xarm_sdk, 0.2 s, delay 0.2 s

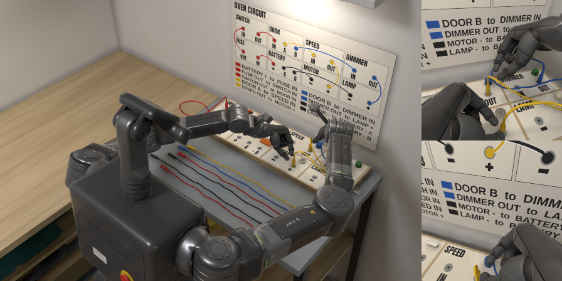R 733 -46 98, 0 56 -83, 100 0 0, 5, tips 15 32 124, 16 61 126, 7 44 74, -9 40 65, -21 39 60. L 636 -1 70, -1 -59 -81, -100 0 1, 3, tips 17 -32 125, 16 -57 125, 6 -44 67, -9 -41 60, -21 -40 54. Base. Camera -402 -664 1186, 54 53 -65, 67 -74 -5
right.set_servo_cartesian([733.0, -46.1, 98.1, -179.8, -34.1, 89.8])
right.set_gripper_position(45)
right.move_thumb(14.9, 32.3, 124.3)
right.move_index(15.6, 60.8, 125.6)
right.move_middle(6.6, 43.9, 74.0)
right.move_ring(-9.5, 40.1, 65.5)
right.move_little(-21.0, 39.2, 59.6)
left.set_servo_cartesian([635.5, -1.0, 69.8, 179.2, -36.1, -89.3])
left.set_gripper_position(25)
left.move_thumb(16.6, -32.4, 124.8)
left.move_index(16.1, -56.8, 125.5)
left.move_middle(6.1, -43.7, 67.0)
left.move_ring(-9.5, -41.1, 59.8)
left.move_little(-21.4, -40.5, 54.2)
base.move(0.0, 0.0, 0.0)

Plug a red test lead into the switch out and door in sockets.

right.set_servo_cartesian([665.2, -51.3, 118.9, -179.9, -25.5, 89.8])
right.set_gripper_position(48)
right.move_thumb(14.9, 32.5, 124.4)
right.move_index(15.3, 61.0, 125.7)
right.move_middle(6.6, 43.8, 74.0)
right.move_ring(-9.5, 40.2, 64.8)
right.move_little(-20.8, 39.3, 59.6)
left.set_servo_cartesian([570.8, 13.0, 109.5, 179.6, -27.1, -89.9])
left.set_gripper_position(43)
left.move_thumb(15.7, -32.3, 125.2)
left.move_index(15.2, -61.8, 125.5)
left.move_middle(6.2, -43.6, 72.9)
left.move_ring(-10.5, -41.1, 63.8)
left.move_little(-21.5, -40.4, 58.4)
base.move(0.0, 0.1, 0.0)
